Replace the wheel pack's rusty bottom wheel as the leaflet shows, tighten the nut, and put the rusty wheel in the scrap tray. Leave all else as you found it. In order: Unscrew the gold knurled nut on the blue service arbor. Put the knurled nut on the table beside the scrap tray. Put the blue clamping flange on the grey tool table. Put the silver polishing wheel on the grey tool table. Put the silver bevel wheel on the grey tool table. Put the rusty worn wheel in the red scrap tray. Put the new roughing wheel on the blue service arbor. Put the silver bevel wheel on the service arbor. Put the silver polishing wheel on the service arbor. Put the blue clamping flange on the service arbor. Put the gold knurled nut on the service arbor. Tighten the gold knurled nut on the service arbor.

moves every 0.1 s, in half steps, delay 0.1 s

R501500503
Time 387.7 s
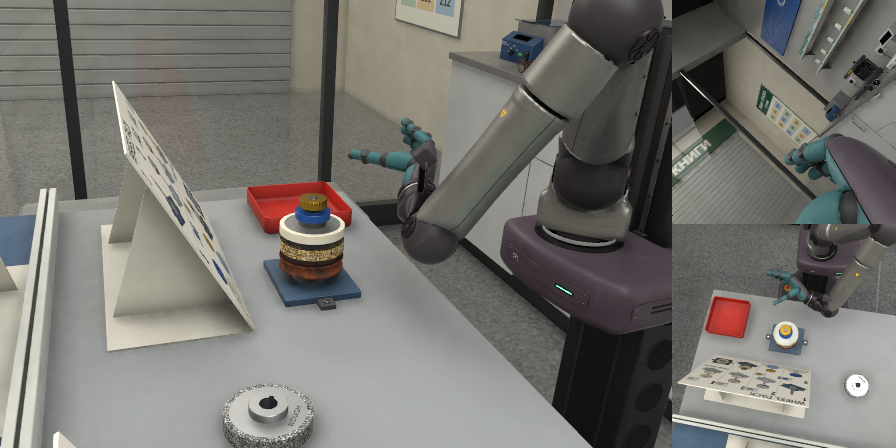C523 R524575516434487574574472561096t515488623i521606624m504606625r487607622l472604602e580518447

R501494503
R501484503e500484500
R501466503e500466500
R501448503e502450501
R501436503e506438506
R501438504e504440506
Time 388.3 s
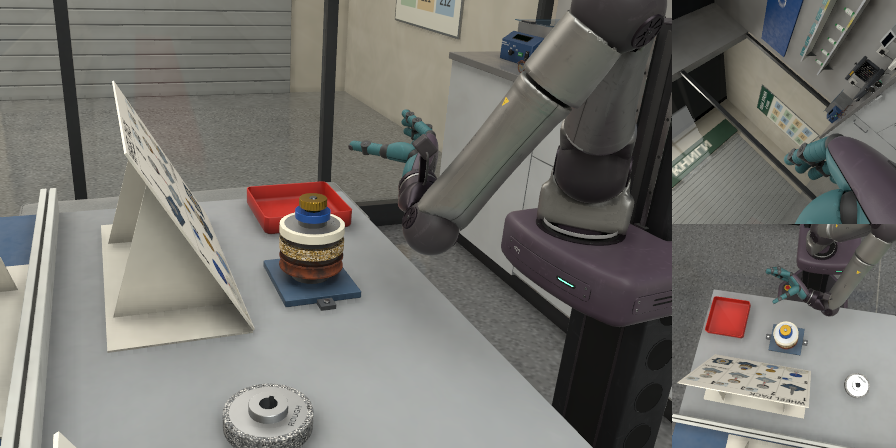C523 R524569516434487574574472561096t515488623i521606624m504606625r487607622l472604602e580511448

R502442505e503442503
R501446503e500448500
R501448503e500448500
R501448503e500450500
R503450503e498450499
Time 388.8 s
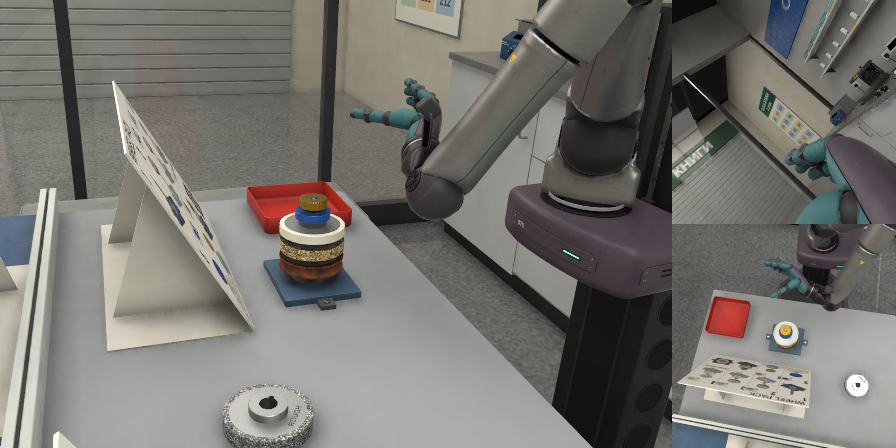C523 R524556516434487574574472561096t515488623i521606624m504606625r487607622l472604602e581499448

R503458503e495456492
R503472503e491470490
R501488504
hold
hold
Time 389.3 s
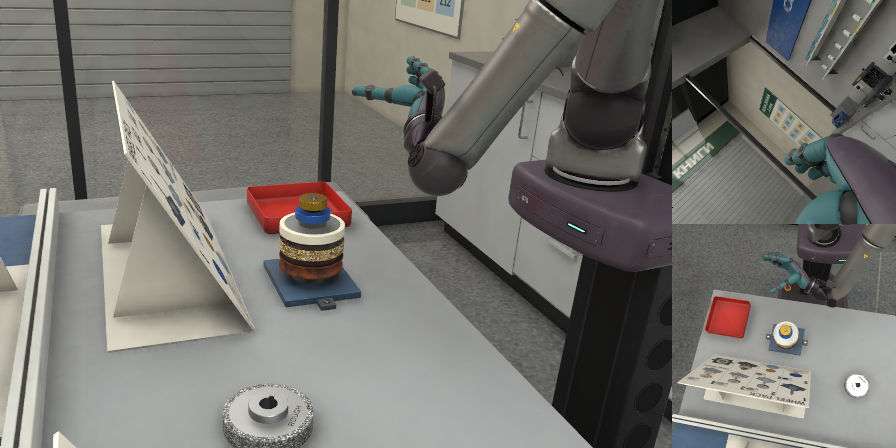C523 R524550516434486574574472561096t515488623i521606624m504606625r487607622l472604602e580493447

R501498503
hold
hold
B495498500
B483494500
B467489500
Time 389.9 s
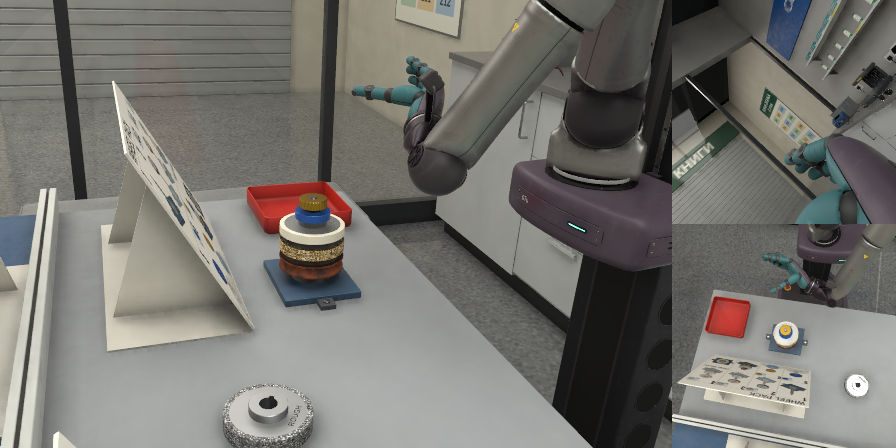C523 R525550517434487574574472561096t515488623i521606624m504606625r487607622l472604602e582492449

B456486500
B453485500
B460487500
B474491500
hold
